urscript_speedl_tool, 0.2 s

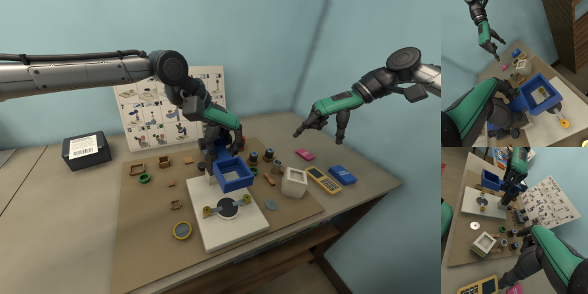R 293 256 400, 1 100 0, -97 1 23, 72, tips 15 -12 123, 15 106 124, 7 44 74, -10 40 66, -21 39 60. L 17 261 317, -1 100 3, -93 0 -36, 24, tips 16 -28 124, 24 -67 125, 7 -67 125, -10 -43 56, -22 -42 51. Base. Head -14 26. Camera 440, 3 61 79, 100 -5 0

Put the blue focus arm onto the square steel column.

speedl(in_tool([0.005, 0.045, -0.042, 0.00, 0.00, -0.31]), a=5) # right
rq_move(95) # right
set_thumb([0.000, 0.040, 0.009]) # right
set_index([-0.002, -0.058, 0.011]) # right
set_middle([0.000, 0.000, 0.000]) # right
set_ring([0.000, 0.000, 0.000]) # right
set_little([0.000, 0.000, 0.000]) # right
speedl(in_tool([-0.001, 0.004, 0.006, 0.00, 0.00, 0.00]), a=5) # left
rq_move(230) # left
set_thumb([-0.013, 0.115, 0.051]) # left
set_index([0.007, -0.065, 0.025]) # left
set_middle([0.008, -0.060, 0.029]) # left
set_ring([0.000, 0.000, 0.000]) # left
set_little([0.000, 0.000, 0.000]) # left
set_base([0.000, 0.000, 0.00])
set_head([0.00, 0.00])
